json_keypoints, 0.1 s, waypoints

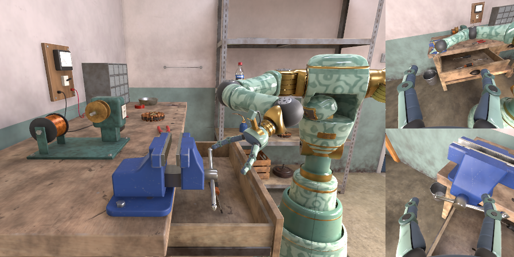R 555 -270 978, 61 -63 -49, -62 -76 20, 83, tips 0 -50 96, 0 49 97. L 331 124 1152, 21 -96 -21, -97 -18 -17, 83, tips 0 50 96, 0 -49 97. Camera 992 -191 1162, -90 -33 -27, -34 94 0
{"right": {"points": [481.7, -194.4, 1036.3, 586.9, -230.4, 967.8, 522.8, -308.7, 988.3], "thumb": [0.0, -49.5, 96.4], "index": [0.0, 49.0, 96.9]}, "left": {"points": [305.6, 238.5, 1176.8, 281.0, 114.6, 1143.3, 381.0, 133.0, 1161.0], "thumb": [0.0, 49.7, 96.4], "index": [0.0, -49.4, 96.7]}}

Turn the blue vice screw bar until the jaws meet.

{"right": {"points": [471.7, -212.4, 1025.0, 578.7, -245.1, 957.7, 517.1, -325.4, 977.9]}, "left": {"points": [305.9, 238.0, 1176.9, 281.4, 114.2, 1143.4, 381.4, 132.6, 1161.1]}}
